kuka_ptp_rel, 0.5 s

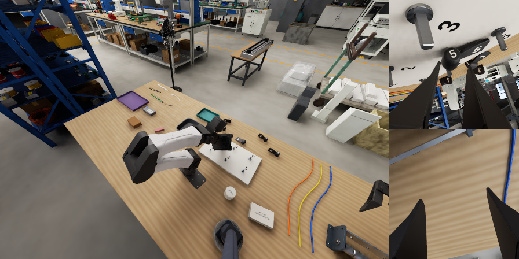R joints 1 26 73 82 90 1, 399 -294 967, -2 0 -100, 0 100 0, 75. L joints 3 -49 161 24 74 -50, 281 273 894, 65 -31 -69, 71 58 40, 33. Camera -109 60 1494, 44 50 -75, 76 -65 0

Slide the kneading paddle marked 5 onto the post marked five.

L: PTP_REL {A1 0.16, A2 2.81, A3 1.30, A4 -3.43, A5 0.27, A6 0.00}
L: GRIP(30.3)
